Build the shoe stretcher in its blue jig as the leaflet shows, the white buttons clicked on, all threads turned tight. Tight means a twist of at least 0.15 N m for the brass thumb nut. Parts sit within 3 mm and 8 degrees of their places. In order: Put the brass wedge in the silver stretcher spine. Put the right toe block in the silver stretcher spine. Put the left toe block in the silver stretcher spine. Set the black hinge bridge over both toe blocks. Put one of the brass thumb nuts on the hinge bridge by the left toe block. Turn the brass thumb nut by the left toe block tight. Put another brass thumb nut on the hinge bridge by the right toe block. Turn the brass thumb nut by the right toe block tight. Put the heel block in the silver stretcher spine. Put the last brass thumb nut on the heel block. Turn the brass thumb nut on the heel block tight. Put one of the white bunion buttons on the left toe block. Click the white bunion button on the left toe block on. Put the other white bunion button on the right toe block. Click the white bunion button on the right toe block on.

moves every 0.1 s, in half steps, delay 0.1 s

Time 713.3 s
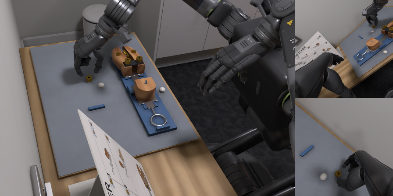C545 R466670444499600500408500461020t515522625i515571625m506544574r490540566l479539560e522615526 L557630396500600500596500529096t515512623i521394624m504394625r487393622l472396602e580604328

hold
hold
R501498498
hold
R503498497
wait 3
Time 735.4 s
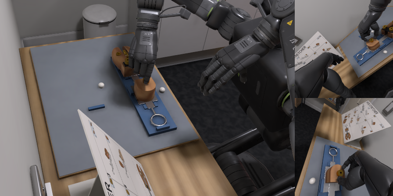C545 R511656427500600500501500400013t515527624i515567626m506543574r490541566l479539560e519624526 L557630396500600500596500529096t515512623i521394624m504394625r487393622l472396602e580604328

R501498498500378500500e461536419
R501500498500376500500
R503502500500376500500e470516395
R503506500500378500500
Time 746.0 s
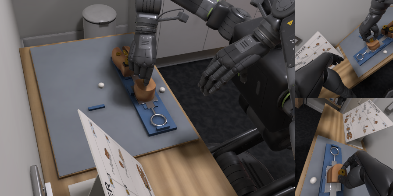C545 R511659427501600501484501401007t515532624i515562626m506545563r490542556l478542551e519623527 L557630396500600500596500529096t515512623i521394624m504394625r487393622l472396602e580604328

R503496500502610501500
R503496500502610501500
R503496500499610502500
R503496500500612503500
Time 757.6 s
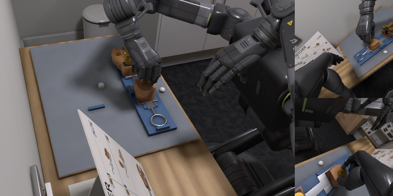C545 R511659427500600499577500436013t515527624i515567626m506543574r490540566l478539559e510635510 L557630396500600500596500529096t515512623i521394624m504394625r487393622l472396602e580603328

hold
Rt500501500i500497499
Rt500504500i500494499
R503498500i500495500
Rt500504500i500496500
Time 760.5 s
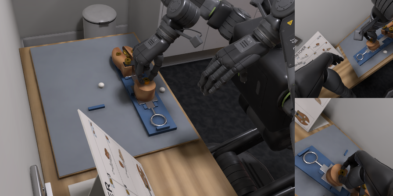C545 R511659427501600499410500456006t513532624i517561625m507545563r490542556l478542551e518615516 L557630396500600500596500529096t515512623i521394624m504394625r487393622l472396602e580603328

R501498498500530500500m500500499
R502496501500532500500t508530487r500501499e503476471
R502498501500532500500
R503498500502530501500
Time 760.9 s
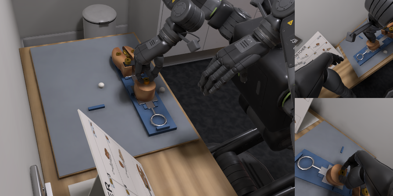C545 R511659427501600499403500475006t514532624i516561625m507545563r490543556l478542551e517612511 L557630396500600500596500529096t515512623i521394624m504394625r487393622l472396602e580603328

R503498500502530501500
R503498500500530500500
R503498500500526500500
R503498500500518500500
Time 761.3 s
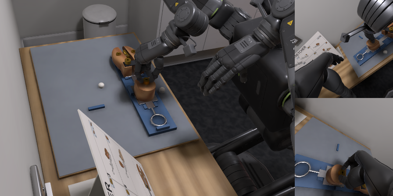C545 R511659427500600499400500494006t513532624i516561625m507545562r490543556l478542551e518609506 L557630396500600500596500529096t515512623i521394624m504394625r487393622l472396602e580603328

R502498501500512500500
R502498501500510500500
R502498501500512500500
R502498501500512500500
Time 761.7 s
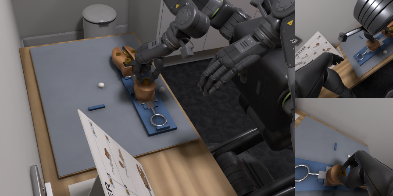C545 R511659426500600499400500502006t513532624i516561625m507545562r490543556l478542551e518608503 L557630396500600500596500529096t515512623i521394624m504394625r487393622l472396602e580603328

R502498501500512500500t510530487
R502498501500510500500
R502498501500510500500
R502498501500510500500e505490488
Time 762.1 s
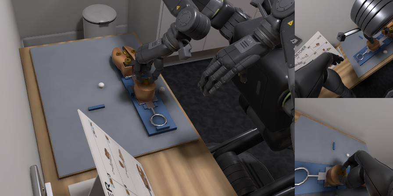C545 R511659426500600499400500509004t518533624i516560625m507545562r490543556l478542551e518607502 L557630396500600500596500529096t515512623i521394624m504394625r487393622l472396602e581603328

R503496503500512500500t502528488e508484491
R503496503500512500500
R503498503500516500500e513476485
R503498503501522498500e519464480
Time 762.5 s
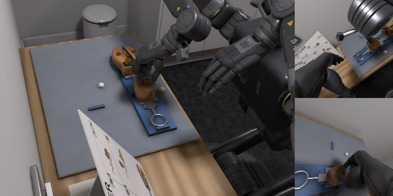C545 R511659426500600499401500516004t519534624i516560625m507545562r490543556l478542551e519605500 L557630396500600500596500529096t515512623i521394624m504394625r487393622l472396602e580603328

R502496504500524500500
R502496504500518500500e516476484
R503498505500514500500
R503498505500512500500
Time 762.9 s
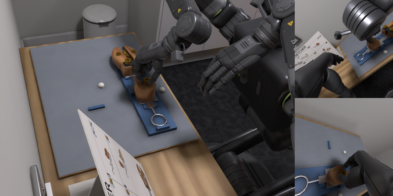C545 R511659426500600499404500528004t517534624i516560625m507545562r490543556l478542551e522600496 L557630396500600500596500529096t515512623i521394624m504394625r487393622l472396602e580603328

R503496505500512500500
R503496505500510500500
R503498505501510498500e506490489
R503498505501510498500
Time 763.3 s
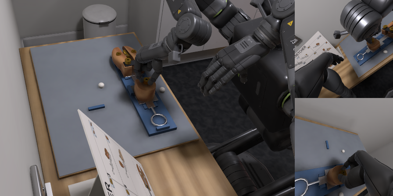C545 R511659426500600499406500535004t516534624i516560625m507545562r490543556l478542551e523599495 L557630396500600500596500529096t515512623i521394624m504394625r487393622l472396602e580603328

R503498505500512500500e512484489
R503498505500512500500
R503498505500512500500e512486489
R503498505501512498500
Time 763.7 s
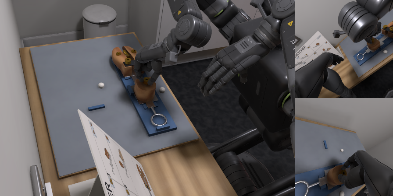C545 R511659426500600499409500541004t516534624i516560625m507545562r490543556l478542551e524596493 L557630396500600500596500529096t515512623i521394624m504394625r487393622l472396602e580603328

R503498505500510500500
R503498505500510500500
R502498504500498500500
hold
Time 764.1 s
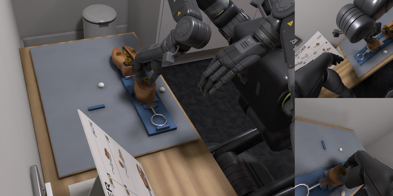C545 R511659426500600499411500547004t515534624i516560625m507545562r490543556l478542551e525595491 L557630396500600500596500529096t515512623i521394624m504394625r487393622l472396602e580603328

hold
Rt499520490i504481490
hold
Ri504480490
Rt497518491i504480490
Rt496510496i502488495m500500502r500499502l501499501
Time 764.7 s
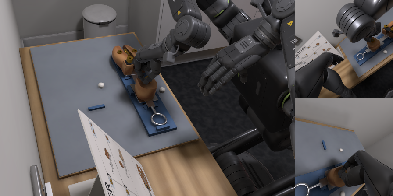C545 R510659426500600499410500544000t521543621i517551623m507545562r490543556l478542551e525595492 L557630396500600500596500529096t515512623i521394624m504394625r487393622l472396602e580603328

R503498503t495496501i500503500m500499507r500499504l501498505
Rt494485503i498514502m500499510r500497507
Rt494482504i498516503r500498507
R504500501t493480504m499500505l500500502
R504500501500500500500t493484502l500500502
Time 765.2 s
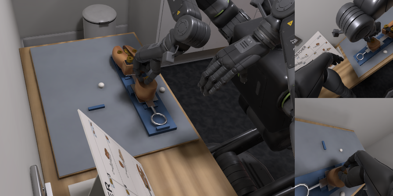C545 R510659426500600499410500545002t520536623i516562624m507544572r490540563l479540556e525595492 L557630396500600500596500529096t515512623i521394624m504394625r487393622l472396602e580603328

Rt498495500r500500502
Rt501502500l500500502
Rt502504500
Rt501504500l500499501
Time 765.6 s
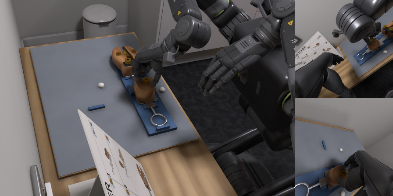C545 R511659426500600499411500545017t514523625i515567625m506544574r490540566l479540558e525595492 L557630396500600500596500529096t515512623i521394624m504394625r487393622l472396602e580604328

hold
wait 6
R500496503
R500490503
R502486501
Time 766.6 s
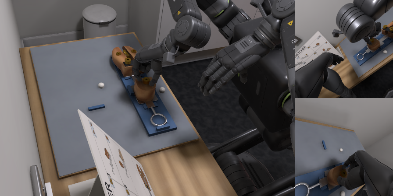C545 R510659426500600499410500544013t515527625i515567625m506544574r490540566l478539559e525595492 L557630396500600500596500529096t515512623i521394624m504394625r487393622l472396602e580604328

R502484501
R502486501
R502486501
R502484501
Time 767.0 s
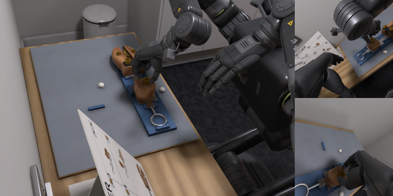C545 R510656426500600499410500545013t515527625i515567625m506544574r490540566l478539559e526594492 L557630396500600500596500529096t515512623i521394624m504394625r487393622l472396602e580604328

hold
R502492501
hold
hold
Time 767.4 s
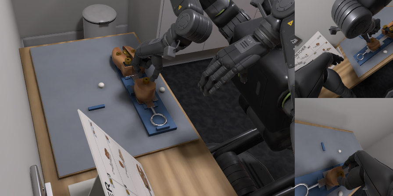C545 R510655426500600499410500545013t515527625i515567625m506544574r490540566l478539559e526594492 L557630396500600500596500529096t515512623i521394624m504394625r487393622l472396602e580604328

hold
R503498505500482500500
R505500507500462500500
R505504509500438500500
R504510508500420500500e489528579
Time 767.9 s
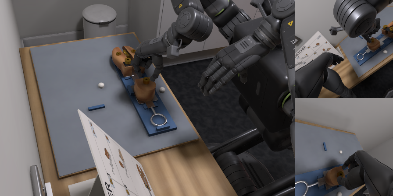C545 R511655426500600500406500535013t515527625i515567625m506544574r490540566l478539559e526594495 L557630396500600500596500529096t515512623i521394624m504394625r487393622l472396602e580604328

R502514507500404500500e488542594
R502514504500398500500e488554599
R502514504499410502500
R500512503499430502500
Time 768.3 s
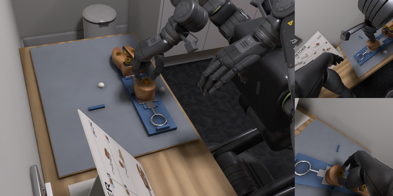C545 R511657427501600500402501478013t515527625i515567625m506544574r490540566l478539559e523601511 L557630396500600500596500529096t515512623i521394624m504394625r487393622l472396602e580604328

R502508501499460502500
R503502500
hold
hold
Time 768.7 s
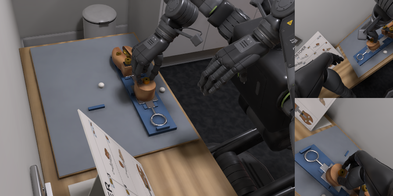C545 R511659427500600500415500448013t515527625i515567625m506544574r490540566l478539559e522608519 L557630396500600500596500529096t515512623i521394624m504394625r487393622l472396602e580604328

hold
Rt500505500i500495500
R501498498
Rt500505500i500495500
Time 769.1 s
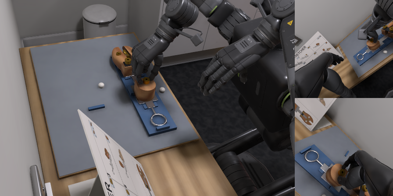C545 R511659427500600500414500448010t515529625i515565626m506544574r490540566l478539559e522608519 L557630396500600500596500529096t515512623i521394624m504394625r487393622l472396602e580604328

Rt500500499i500494500
Rt501504499i501496499
Rt501509497i501493497m500500498r500500498l501500499
Rt502514497i502489496m500500497r500500497l501500497
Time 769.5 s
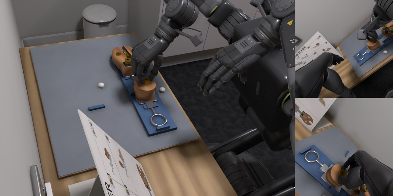C545 R511659427500600500414500448008t515529625i516562626m506544574r490540566l478539559e522608519 L557630396500600500596500529096t515512623i521394624m504394625r487393622l472396602e580604328

Rm500500497r500500497
Rt501513497m500500497r500500497l501500497
R503498500500502500500t501515495i502486495m500500497r500500497
R503498500500510500500t502525491i504477491m500500497r500500497l500500498
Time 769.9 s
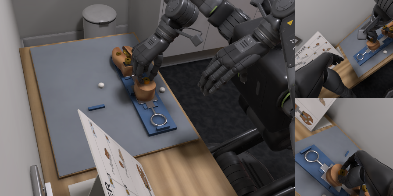C545 R511659427500600500414500448007t515531625i516562625m506544570r490540562l479539556e522608519 L557630396500600500596500529096t515512623i521394624m504394625r487393622l472396602e580604328

R503498500500520500500t503530487i505471487m500500497r500500497l500500498
R501498498500528500500t503530487i505471486m500500497l500501498
R501498498500530500500t503530487i504470486m500500497r500501497l500501498
R501496498500530500500t504530487m500500497
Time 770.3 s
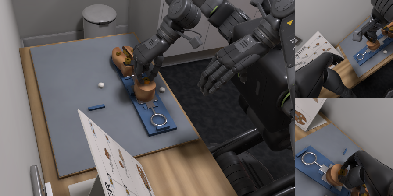C545 R511659427500600500408500460005t514532624i517561625m506544566r490540559l479540553e522607516 L557630396500600500596500529096t515512623i521394624m504394625r487393622l472396602e580604328

R503498500500528500500i505471486m500500497l500501499
R503498500500528500500t506531487m500501498r499501499l500501499
R503498500502530501500e503478471
R502498501502530501500
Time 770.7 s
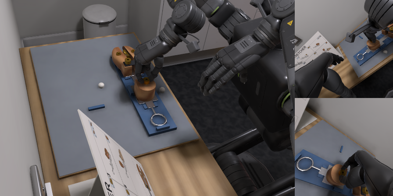C545 R511659427500600499402500478005t511533624i516560625m506545563r490541557l478541552e522604511 L557630396500600500596500529096t515512623i521394624m504394625r487393622l472396602e580604328

R502498501500530500500t510531487r500502499l500501499
R503498503500530500500
R502496504500530500500
R503498503500530500500t513531487i505473487
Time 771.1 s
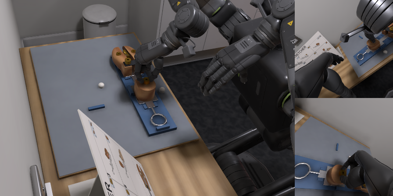C545 R511659427500600500400500498005t509533624i516560625m506545563r490543556l478542551e523601506 L557630396500600500596500529096t515512623i521394624m504394625r487393622l472396602e580604328

R503496503500528500500
R503496503500522500500
R503498503500516500500t516530487
R503498503500512500500e506490487
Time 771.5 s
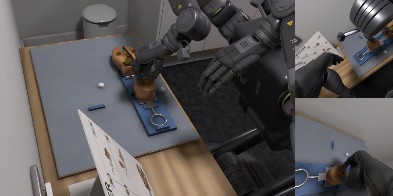C545 R511659427500600499401500514004t508534623i517560625m506545563r490543556l478542551e523599501 L557630396500600500596500529096t515512623i521394624m504394625r487393622l472396602e580603328

R503496503500510500500
R503496503501510498500t518530486
R503498503501510498500
R502498501500510500500
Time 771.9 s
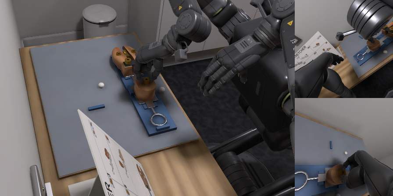C545 R511659427500600500402500520004t509534623i518560625m506545563r490543556l478542551e524597499 L557630396500600500596500529096t515512623i521394624m504394625r487393622l472396602e580603328

R502498501500512500500
R502498501500496500500t519531486
hold
hold
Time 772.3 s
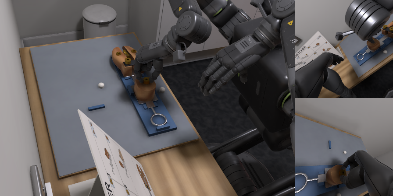C545 R511659427500600500402500522004t510533624i518560625m506545563r490543556l478542551e524597498 L557630396500600500596500529096t515512623i521394624m504394625r487393622l472396602e580603328

hold
R502498501500502500500t519531485
Rt511517495i501486495
Rt499500500i500499500
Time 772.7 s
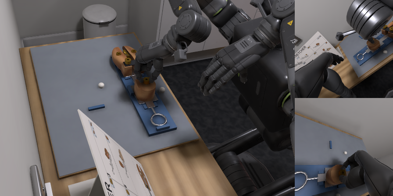C545 R511659427500600500402500520005t511533624i518560625m506545563r490543556l478542551e524598499 L557630396500600500596500529096t515512623i521394624m504394625r487393622l472396602e580604328

Rt499499500i500501500
Rt500499500i500501500
R503496503t501499500i500502500
R503490503t501498500i500502500
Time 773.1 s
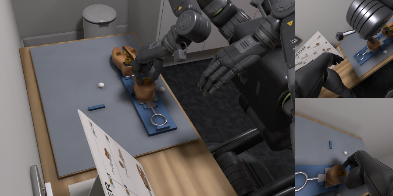C545 R511659427500600500402500521008t509531624i518562625m506545563r490543556l478542551e524598499 L557630396500600500596500529096t515512623i521394624m504394625r487393622l472396602e580604328

R503484500t503494500i499505500m500499504r500498503l500499503
R502478501t504496500i498505500m500500506r500497504
R502476501i498503500m500500506r500498506l501498506
R502476501t502500500i498500500m500500506l500499503
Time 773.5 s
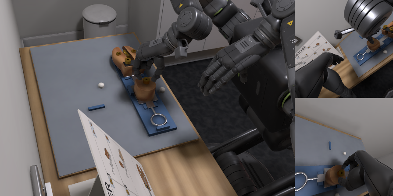C545 R511657427500600500402500521015t513526624i516568626m506544568r490540559l478541553e524597499 L557630396500600500596500529096t515512623i521394624m504394625r487393622l472396602e580604328

R502480501m500500502l500500503
Rt501501500m500500502r500500502l500500502
Ri500499500m500500502r500500502
Rm500499503r500500502l501500501
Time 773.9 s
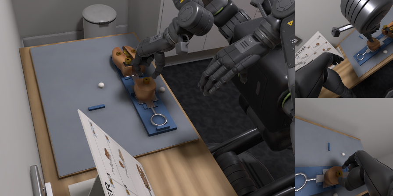C545 R511654427500600500402500521014t514527624i515567626m506544572r490540564l478540558e525596499 L557630396500600500596500529096t515512623i521394624m504394625r487393622l472396602e580604328

Rm500500502r500500502l501500501
R502496501t501498500i500502500m500500501
R502484501l500499501
R497474503500504500500t500498500i500501500
R477478509500516500500
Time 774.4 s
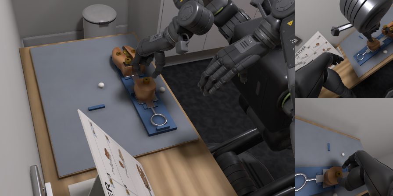C545 R511652427500600500402500521016t515525624i515569626m506544574r490540566l479539559e525596500 L557630396500600500596500529096t515512623i521394624m504394625r487393622l472396602e580604328

R453494516500530500500
R428518524500544500500e489512488
R415538528502552501500e482520480
R409548532500556503500e479526475
